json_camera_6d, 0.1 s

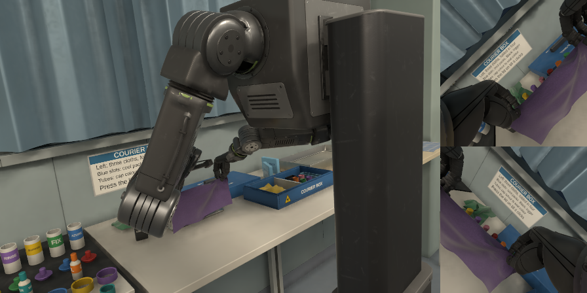R 5 114 1143, -7 94 34, -70 -29 65, 0, tips 14 37 102, 17 50 105, 4 49 105, -11 45 102, -23 47 92. L -140 152 1025, -2 92 39, 56 33 -76, 0, tips 14 -38 101, 18 -50 105, 3 -48 104, -10 -44 102, -24 -46 92. Base. Camera 473, -10 -98 -19
{"right": {"position": [0.005, 0.114, 1.143], "rotation": [-0.706, 0.200, -0.679, -0.705, -0.288, 0.648], "gripper": 0.000, "thumb": [0.014, 0.037, 0.102], "index": [0.017, 0.050, 0.105], "middle": [0.004, 0.049, 0.105], "ring": [-0.011, 0.045, 0.102], "little": [-0.023, 0.047, 0.092]}, "left": {"position": [-0.140, 0.152, 1.025], "rotation": [0.831, -0.199, 0.520, 0.556, 0.333, -0.761], "gripper": 0.000, "thumb": [0.014, -0.038, 0.101], "index": [0.018, -0.050, 0.105], "middle": [0.003, -0.048, 0.104], "ring": [-0.010, -0.044, 0.102], "little": [-0.024, -0.046, 0.092]}, "base": [0.000, 0.000, 0.000]}

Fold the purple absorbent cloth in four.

{"right": {"position": [0.008, 0.113, 1.149], "rotation": [-0.707, 0.202, -0.678, -0.704, -0.289, 0.648], "gripper": 0.000, "thumb": [0.015, 0.050, 0.096], "index": [0.017, 0.040, 0.101], "middle": [0.003, 0.045, 0.103], "ring": [-0.011, 0.046, 0.102], "little": [-0.023, 0.047, 0.092]}, "left": {"position": [-0.137, 0.150, 1.030], "rotation": [0.831, -0.201, 0.519, 0.556, 0.335, -0.761], "gripper": 0.000, "thumb": [0.015, -0.050, 0.096], "index": [0.017, -0.040, 0.102], "middle": [0.004, -0.045, 0.103], "ring": [-0.010, -0.045, 0.102], "little": [-0.024, -0.046, 0.092]}, "base": [0.000, 0.000, 0.000]}
